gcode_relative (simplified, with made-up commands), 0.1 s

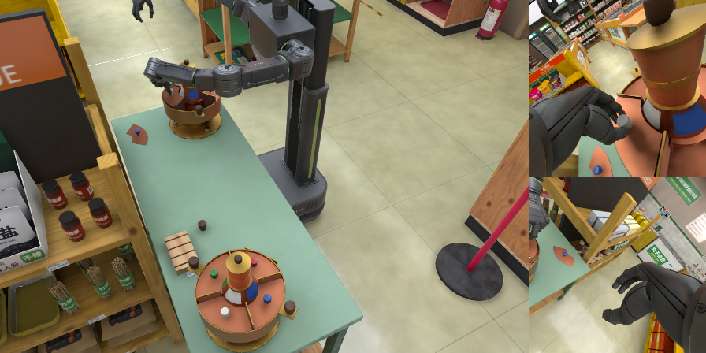R 512 -364 371, 0 0 -100, 97 25 0, 37, tips 13 14 105, 20 64 106, 5 64 105, -9 34 55, -18 33 50. L 526 -62 196, -21 -1 -98, 2 100 -2, 13, tips 12 -26 104, 20 -53 105, 5 -50 105, -8 -36 47, -18 -35 43. Base. Camera 767 1346 1170, -30 -61 -74, -90 43 1

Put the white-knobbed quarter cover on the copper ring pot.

T1 G91 G1 X0.0 Y0.0 Z0.0 A0.0 B0.0 C0.0 S37.0
T2 G91 G1 X-0.6 Y-0.4 Z-2.1 A-0.1 B0.1 C0.2 S0.1
